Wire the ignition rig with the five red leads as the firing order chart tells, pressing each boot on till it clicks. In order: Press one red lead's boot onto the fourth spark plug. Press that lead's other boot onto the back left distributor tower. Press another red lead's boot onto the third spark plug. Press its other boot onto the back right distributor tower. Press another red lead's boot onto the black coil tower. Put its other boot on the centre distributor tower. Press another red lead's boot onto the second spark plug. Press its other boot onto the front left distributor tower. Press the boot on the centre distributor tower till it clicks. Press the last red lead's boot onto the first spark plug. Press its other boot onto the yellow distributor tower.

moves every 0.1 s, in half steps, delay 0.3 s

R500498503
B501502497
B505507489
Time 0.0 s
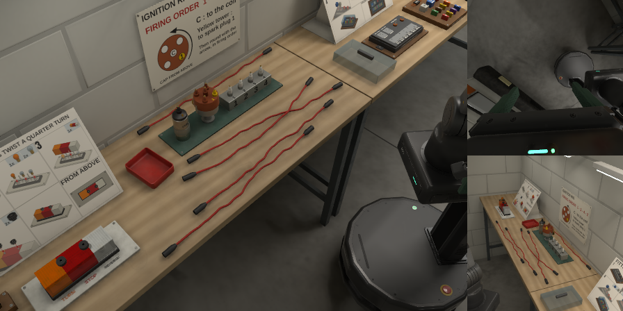C551 R621706373500600500494500600110e659630456

B510513479
R496502499 B514519468
B519525458
B523530450
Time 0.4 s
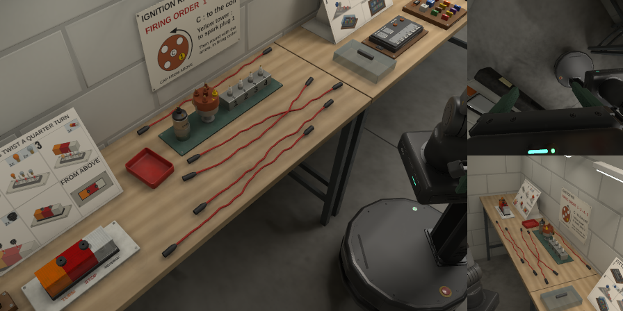C551 R618706373500600500497500600110e658630455

B527535442
B530538435
B533541430
B535543426
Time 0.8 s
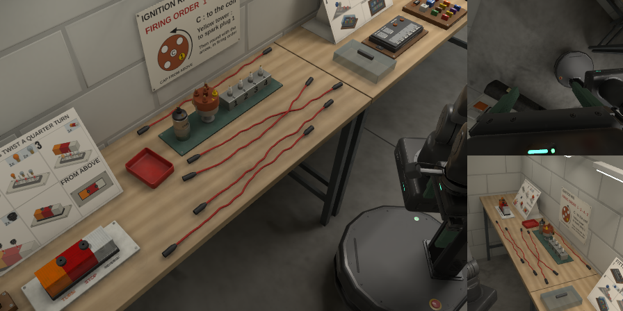C551 R595706370500600500510500599110e648630447

B536544424
B536545423
B536545423
B535543425
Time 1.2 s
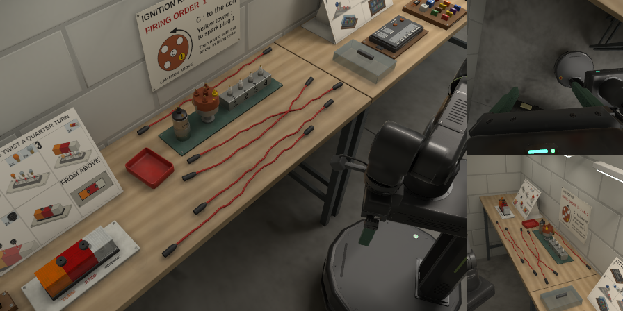C551 R559706372500600500532500595110e628630436

B533541429
B530539434
B527535440
B524531448
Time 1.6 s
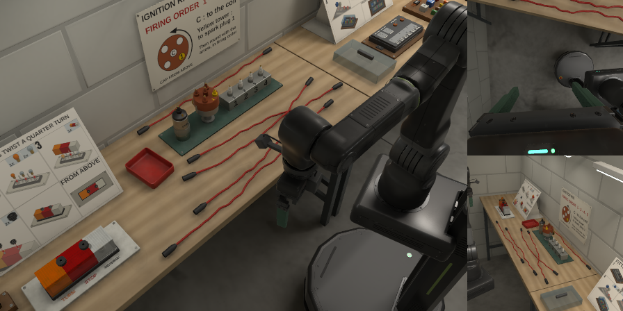C551 R526706382500600500551500586110e604630429

B520526457
B516520466
B511514475
B506508486
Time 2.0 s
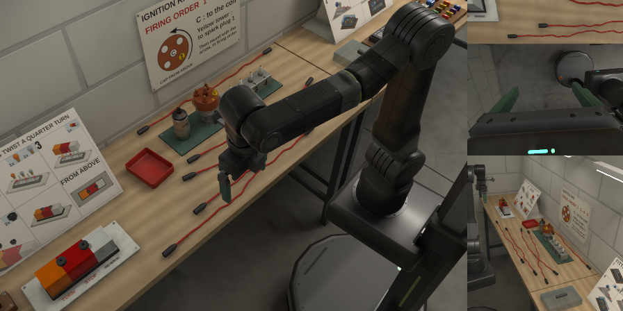C551 R496706398500600500567500574110e584630428

hold
hold
hold
hold
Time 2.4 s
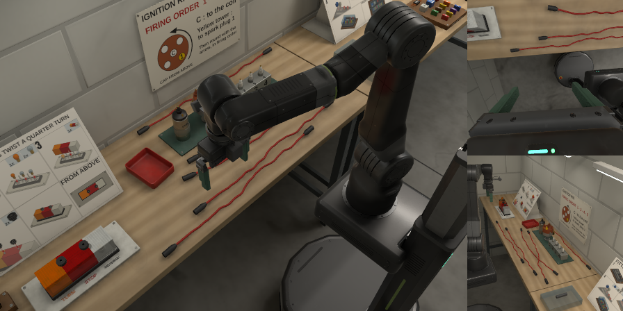C551 R488706405500600500572500569110e576630429

hold
hold
hold
R502502501
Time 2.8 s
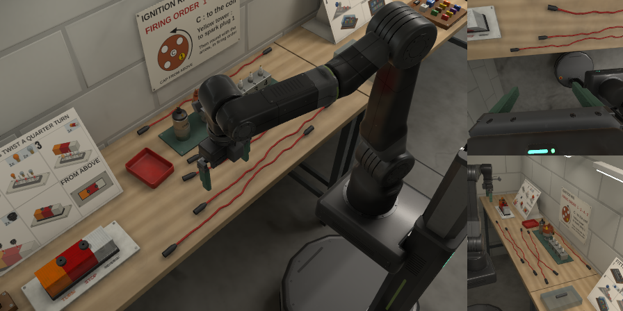C551 R488706404500600500572500569110e576630429

R502512501e500512500
R502526501e500528500
R503540502e500538500
R503548502e498540499
R500544503e498540499
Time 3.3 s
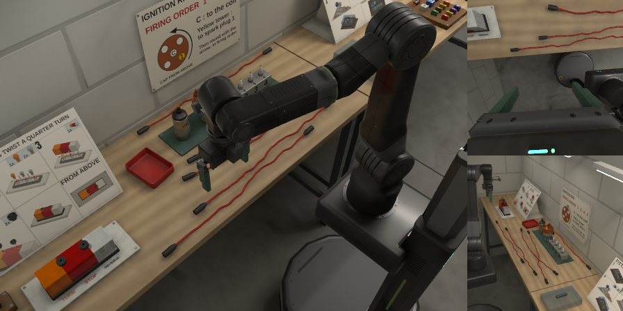C551 R488707404500600500572500569110e576631429

R500540503e500540500
R503540502e500540500
R503538502e500540500
R502536501e500540500
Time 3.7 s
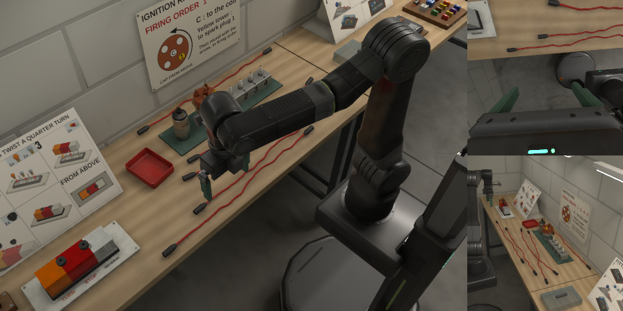C551 R488716404500600500572500569110e575640429

R502534501e500540500
R502526501e502540501
R502512501e502526501
hold
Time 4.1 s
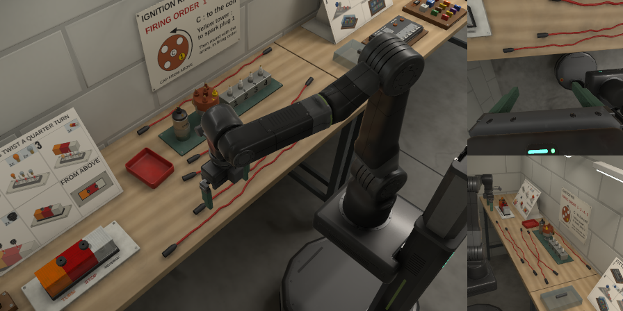C551 R488726404500600500572500569110e575649429

hold
hold
hold
R507504523500502500460
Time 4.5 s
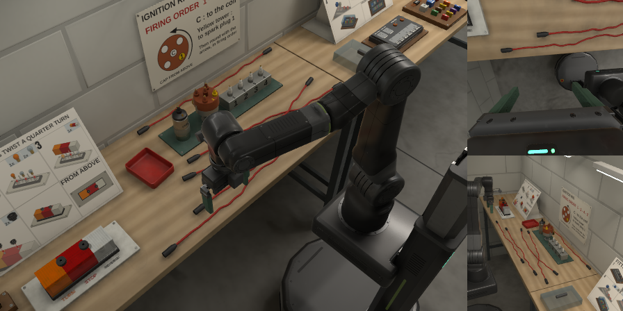C551 R488730404500600500572500569110e576655429

R511510550500504500460
R516512574499508502460
R517516588499510502500
R520516597500510503460
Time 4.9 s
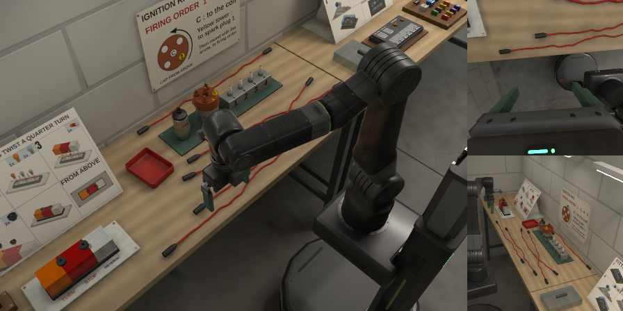C551 R489731408500600500573500569110e576654430

R520516603500510503460
R520514603500510503500
R520514603502512501500
R520510603502514501500
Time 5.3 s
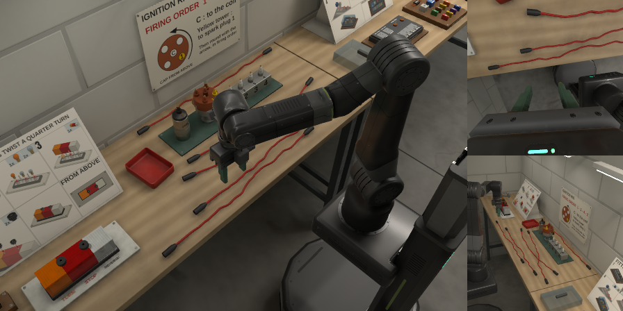C551 R492734425499600499577501564053e582653434

R523510603500514503500
R523510603502516504500
R522508604502518504500
R522506604502520504500
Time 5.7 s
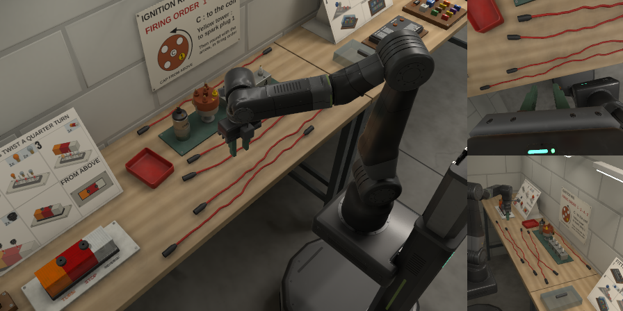C551 R496737450497600499583503556031e586653438

R520506603502522504500
R522508601501522506500
R522508604501524506500
R522508604502526504500
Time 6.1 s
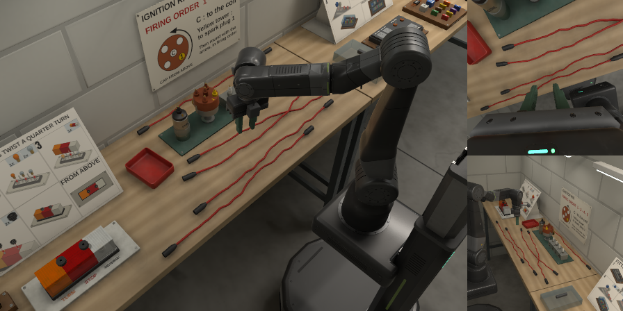C551 R501739473494600500590506543031e587653440

R520510603502526504500
R519512602501526506500
R520512603502528507500
R519514605502528507500
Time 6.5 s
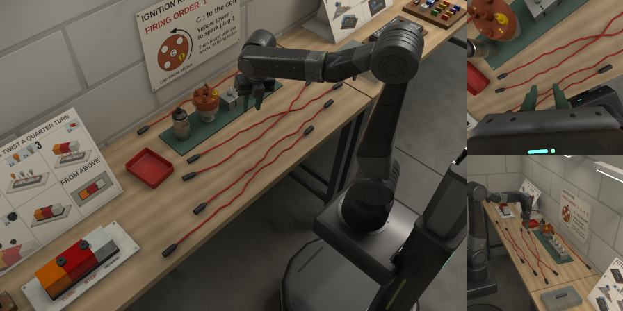C551 R506741496490599501596510526031e583653443

R520514603501528506500
R517516603502528507500
R519518602503528505500
R520518600502528504500
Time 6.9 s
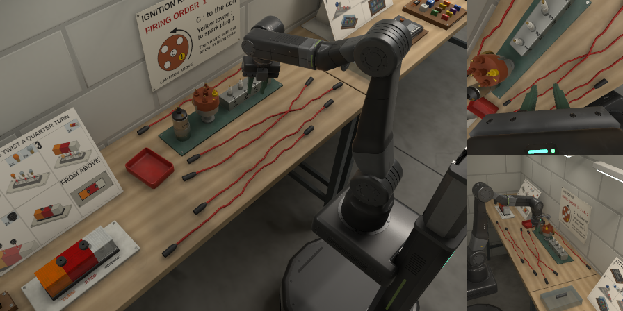C551 R510744519485599503599514505031e578654451

R519520602501528506500
R519522602502528507500
R520522600502528507500
R518522599502526507500
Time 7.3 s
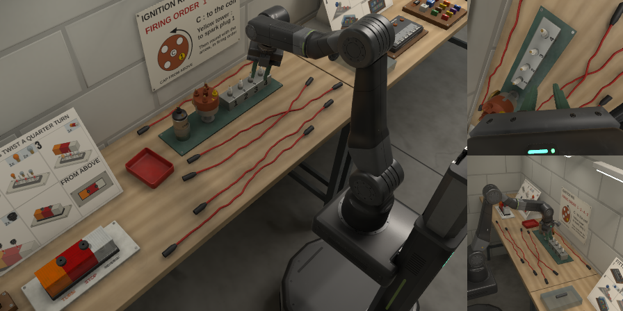C551 R514748542483598507597518484031e571658463

R518524599503526505500
R517524598502526504500
R517524598501526506500
R518526599502524507500
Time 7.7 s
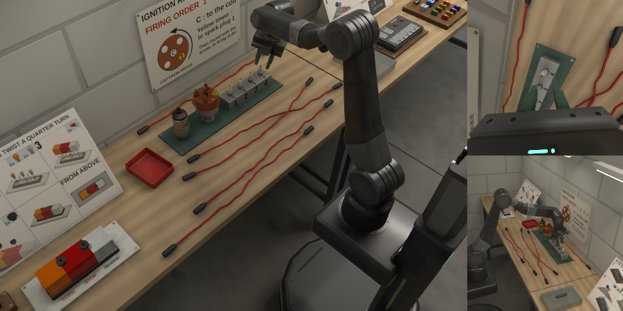C551 R517753562480597511591523466031e567663477

R518528599503524505500
R517528598502524504500
R515530596502522504500
R516530589502520504500
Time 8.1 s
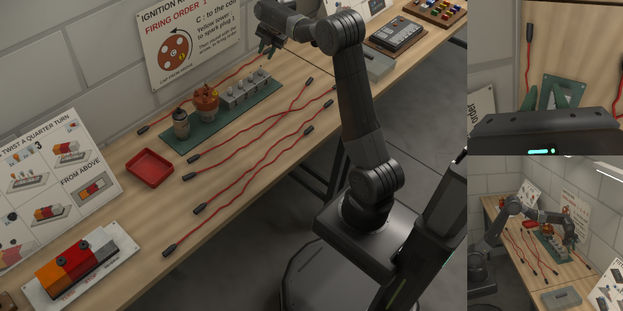C551 R521760588478596516581527447031e563672493

R513526580502518504500
R508520560502512504500
R504514539503508502500
R503506518
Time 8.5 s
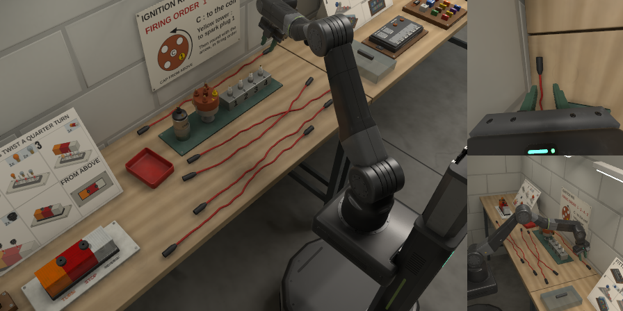C551 R525767609479596520570529435031e561685508

hold
R500498497500500500500
hold
hold
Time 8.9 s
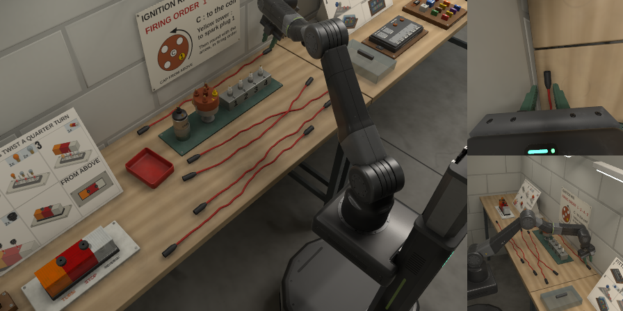C551 R526770617478595522566531431031e560693516

hold
hold
R499496494
R499494494
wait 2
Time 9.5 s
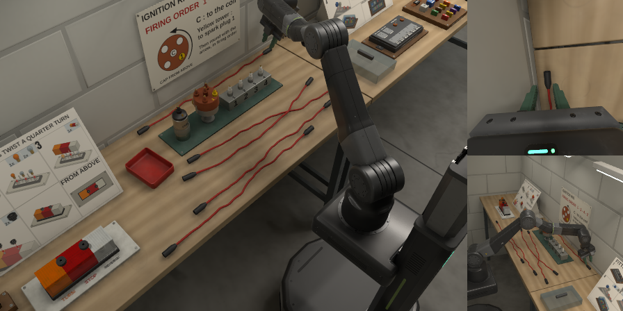C551 R526770617478595522566531431031e560693516

hold
R502512497
R506528499
R503536502
R500536503
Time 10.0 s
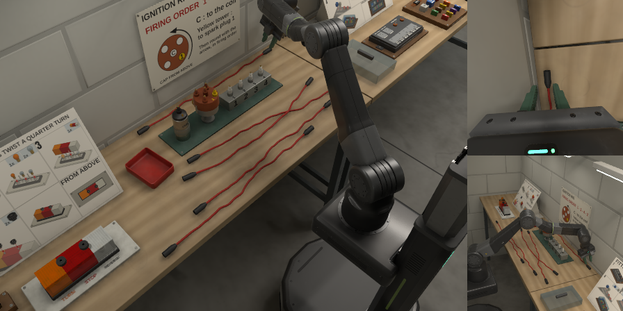C551 R526769617478595522566531431031e560693515

R498528503
R496520502
R497510500
hold
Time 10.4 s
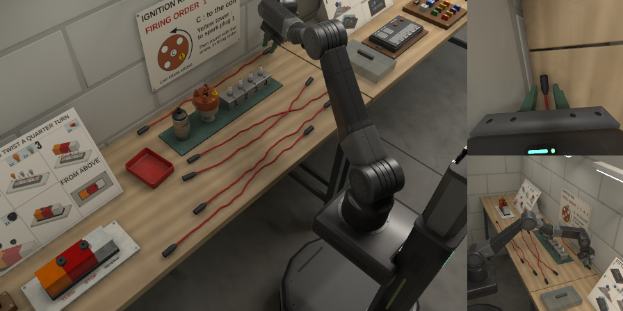C551 R526777617479595522566531431031e560695517

R498500499500500500469
hold
hold
hold
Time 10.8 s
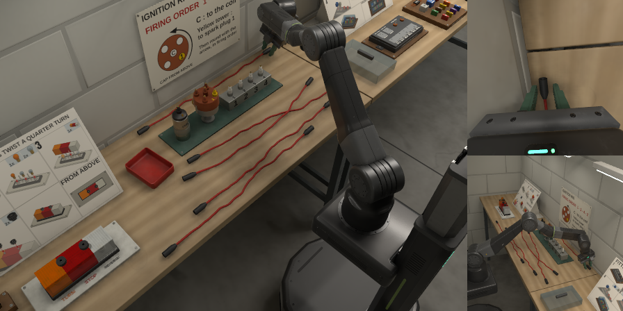C551 R526780618479595522566531431031e559697518

hold
hold
hold
hold
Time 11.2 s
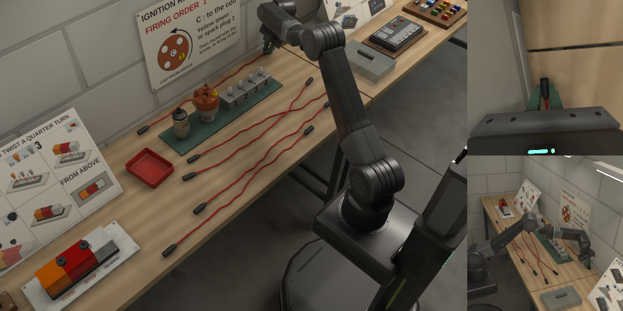C551 R526780618479595522566531431015e559697519

R501486496500502503500
R501472493498504509500
R498468486493508518500
R495474481490510525500
R493476474489512530500
R492474465488512531500
R493470461489512533500
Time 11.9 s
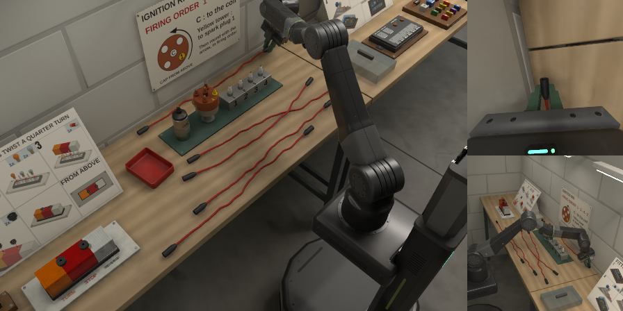C551 R525776617473594521561534428015e561694517

R494472459489514533500
R491470457488514531500
R491468457488512531500
R491468454488512531500
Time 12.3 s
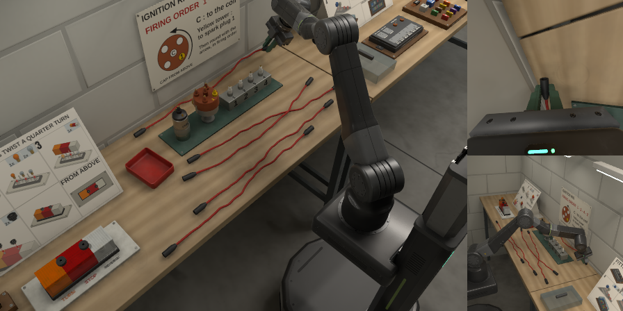C551 R524771610453587516545540420015e568688514

R492468453488512531500
R493466451488512531500
R492466453489512533500
R492466453489514533500
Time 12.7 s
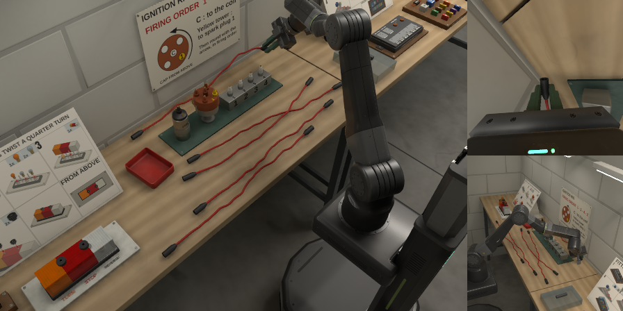C551 R522764601435574515527541413015e573680508

R492468453488514531500
R491470450488512531500
R493474451488512531500
R493476454489512533500
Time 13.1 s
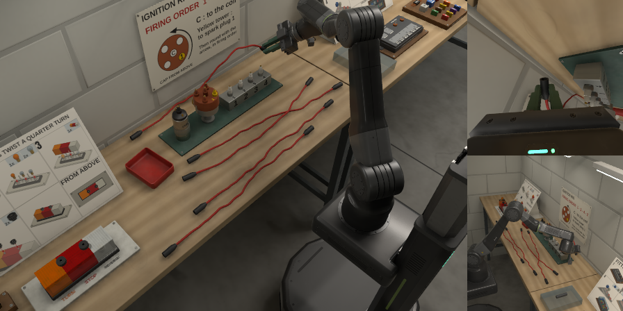C551 R520757591420558517507537407015e579674501

R492478455489512533500
R495482458488512531500
R494488459488512531500
R494494462489512533500
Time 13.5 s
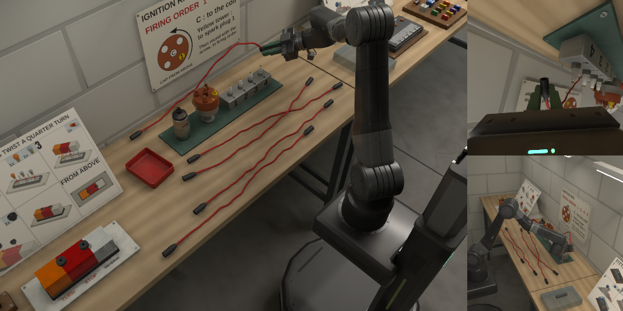C551 R518751581410539521490528405015e583669495

R496496466489512533500
R497500475489512530500
R498502480492510527500
R499502489494508521500
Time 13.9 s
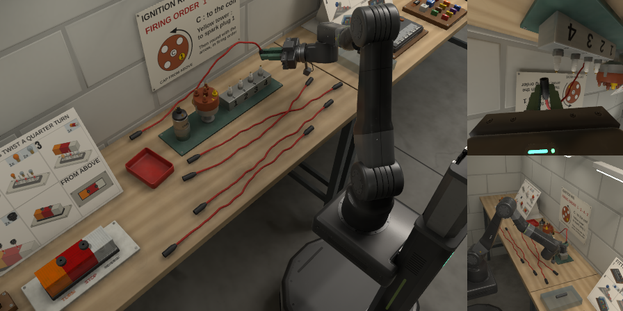C551 R517749572406519528475515404015e585668493

R499500494494506513500
R500498497
R500498497500500503500
hold
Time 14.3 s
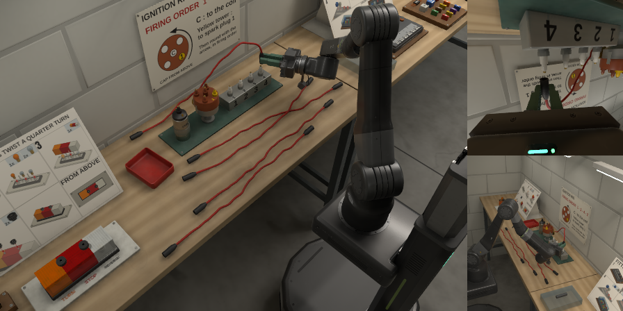C551 R517750568406502535465502406015e585670497

hold
R497500498
R491502498498500499500
R493508499
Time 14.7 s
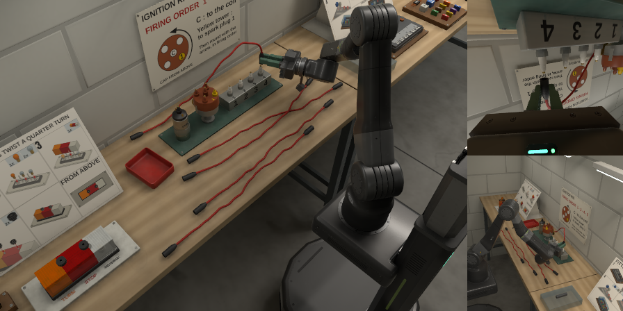C551 R517750568407500536464500407015e585670497

R497512498
R500516497
R501520496
R501524498
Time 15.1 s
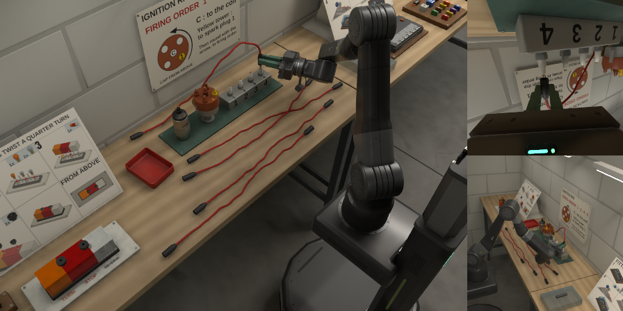C551 R515751569407501536464499407015e585671498

R500528497
R497534498
R497540498498500496500
R497540498
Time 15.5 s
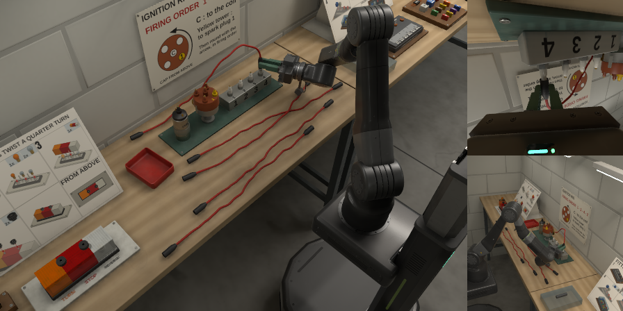C551 R516755568407500536464500407015e584673502

hold
R497522498
R497510498
R497500498
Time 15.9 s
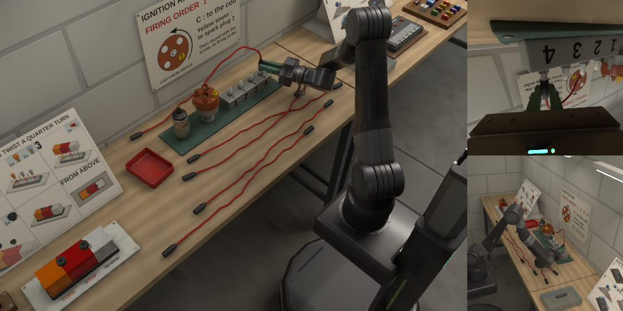C551 R516757568407496536464501407015e584676505

R497492498
R497490498
hold
hold
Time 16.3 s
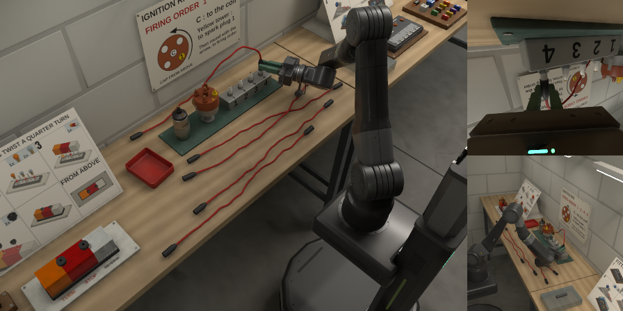C551 R516757568407500536464500407015e584675503

hold
hold
hold
hold
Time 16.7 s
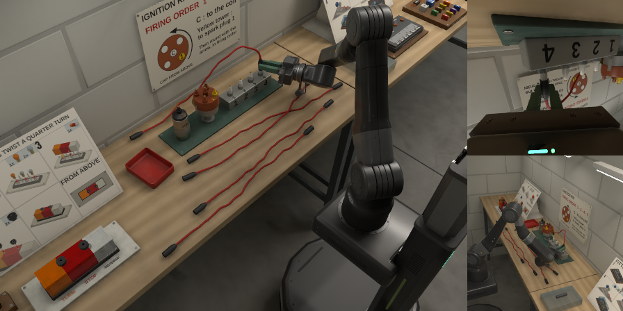C551 R516757568407502536464500407015e584674502

hold
hold
hold
hold
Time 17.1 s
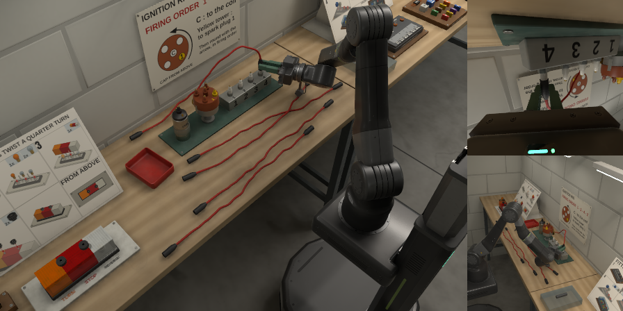C551 R516757568407502536464500407015e584673502

R497490498502500501510
hold
hold
hold
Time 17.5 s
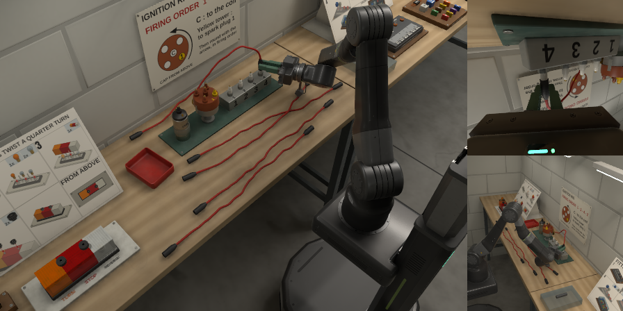C551 R516757568407502536464500407015e584673502

R502496497
R520498491
R536494480500498500500
R536488467497490490500
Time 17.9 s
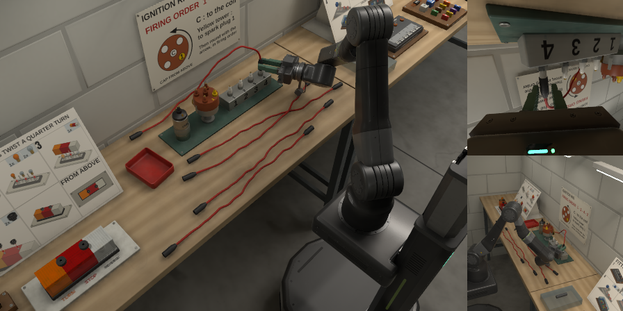C551 R515756568407501536464500407025e584673501

R524484457496482479506
R495474445496478473500
R469464437496476473500
R445460431496478473500
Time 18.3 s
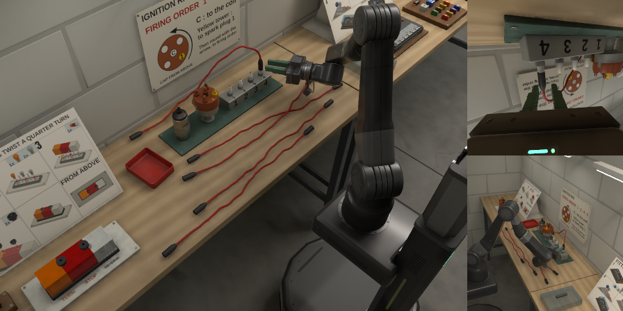C551 R522754564405507531469500405025e587670498

R433460434497480475500
R425462437499482476500
R419466441497482478500
R417470444497484478500
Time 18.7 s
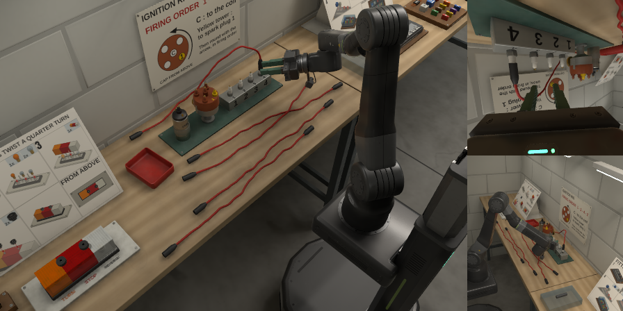C551 R514747550405527514486502401031e585662482

R417474447499484476500
R416476448499484476500
R413480452499486476500
R411484455499486476500
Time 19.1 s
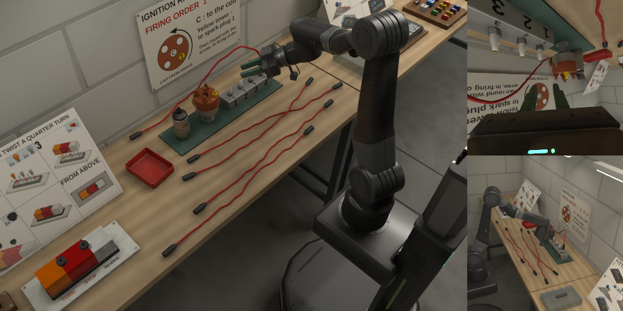C551 R496740537410544502499502400031e580657468

R410486456501484476500
R411490457503484474500
R411494460504486475500
R410498462504486475500
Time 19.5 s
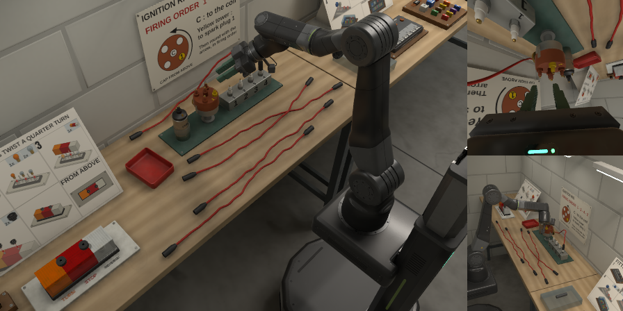C551 R476736527420560491511500401031e573657464

R409502463507484475500
R409508466509484476500
R409514466510486477500
R411522467515484478500
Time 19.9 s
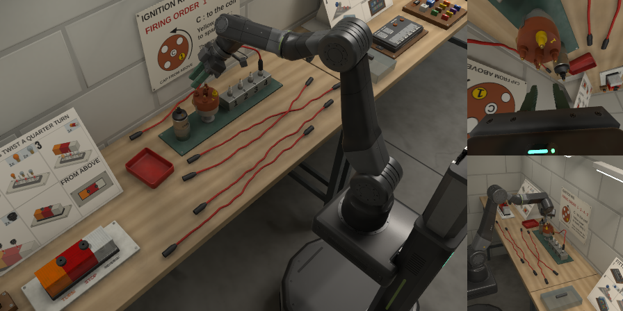C551 R456735518436575485523500403031e560661464

R414528470516482480500
R417540472518482484500
R422550473520480488500
R430562475520480491500
